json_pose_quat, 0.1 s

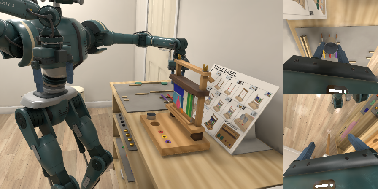R 302 -264 266, 0 0 -100, 0 100 0, 110. L 480 404 147, 1 0 -100, -87 -50 -1, 40. Base. Camera 887 -739 483, -46 83 -33, 87 49 4
{"right": {"position": [0.302, -0.264, 0.266], "rotation": [0.000, 0.000, -1.000, 0.000], "gripper": 0.110}, "left": {"position": [0.480, 0.404, 0.147], "rotation": [0.002, -0.866, 0.501, -0.005], "gripper": 0.040}, "base": [0.000, 0.000, 0.000]}

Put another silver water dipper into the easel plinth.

{"left": {"position": [0.449, 0.361, 0.165], "rotation": [-0.003, -0.885, 0.466, -0.002], "gripper": 0.030}}
